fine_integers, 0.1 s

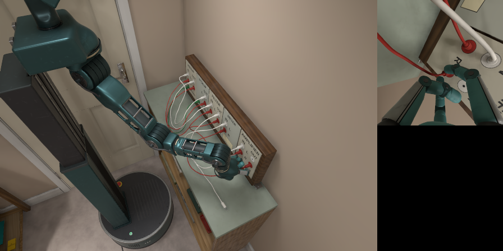R 541 -366 979, 77 2 -64, 64 3 77, 28, tips 0 29 107, 16 9 152, -16 9 152. Base. Camera 151 -727 1864, 23 59 -77, 92 -39 -2
54065,-36644,97941,16709,17364,8028,2763,0,2945,10667,1599,923,15229,-1597,922,15229,0,0,0

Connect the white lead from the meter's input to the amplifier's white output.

54076,-36665,97930,16710,17364,8025,2495,0,2935,10676,1473,866,15218,-1470,864,15218,4,0,3
